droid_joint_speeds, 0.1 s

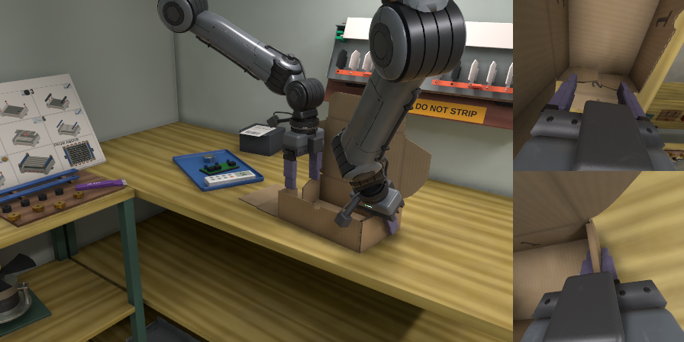R joints 3 16 -75 62 27 -27 47, 309 -71 27, 56 14 -82, 23 -97 -1, 14. L joints -5 26 -48 88 -28 -61 0, 230 143 80, 1 0 -100, -97 -22 -1, 77. Torso joints 745. Base. Camera -419 -751 512, 47 81 -35, 87 -50 0

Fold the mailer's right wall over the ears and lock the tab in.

[0.01, -0.12, 0.01, -0.24, -0.02, 0.12, 0.04, 0.89, -0.01, 0.01, 0.01, 0.01, -0.01, -0.01, 0.00, 0.18, -0.003, 0.000, 0.000, 0.00]
